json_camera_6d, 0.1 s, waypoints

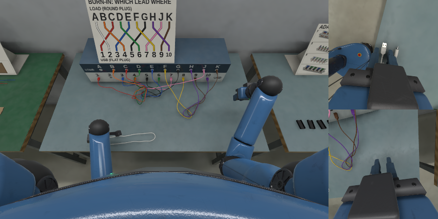R 368 -58 758, 0 10 99, 100 0 0, 21. L -344 182 789, -37 47 80, -11 -88 47, 26. Base. Head 0 62. Camera 803, 0 -47 -88
{"right": {"position": [0.368, -0.058, 0.758], "rotation": [0.000, -0.995, 0.102, 1.000, 0.000, 0.000], "gripper": 0.021}, "left": {"position": [-0.344, 0.182, 0.789], "rotation": [-0.921, -0.087, -0.381, -0.111, -0.877, 0.468], "gripper": 0.026}, "base": [0.000, 0.000, 0.000], "head": [0.001, 1.082]}

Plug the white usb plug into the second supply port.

{"right": {"position": [0.367, -0.058, 0.758], "rotation": [-0.002, -0.995, 0.097, 1.000, -0.003, -0.004], "gripper": 0.021}, "left": {"position": [-0.344, 0.184, 0.794], "rotation": [-0.922, -0.092, -0.377, -0.101, -0.881, 0.461], "gripper": 0.026}, "base": [0.000, 0.000, 0.000], "head": [-0.017, 1.081]}
